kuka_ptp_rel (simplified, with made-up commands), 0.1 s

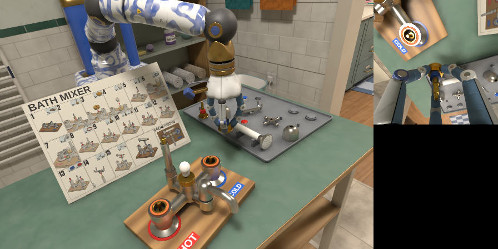R joints 15 64 53 63 -47 74 -99, 647 100 147, -2 1 -100, -66 75 2, 25, tips 0 -20 146, 18 10 148, -18 10 148. Torso joints 595. Base. Camera 1071 -266 498, -74 43 -52, 56 81 -13

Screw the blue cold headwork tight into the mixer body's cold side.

PTP_REL {A1 1.18, A2 0.90, A3 0.68, A4 -2.29, A5 -0.65, A6 1.36, A7 -9.05}
GRIP(10.3)
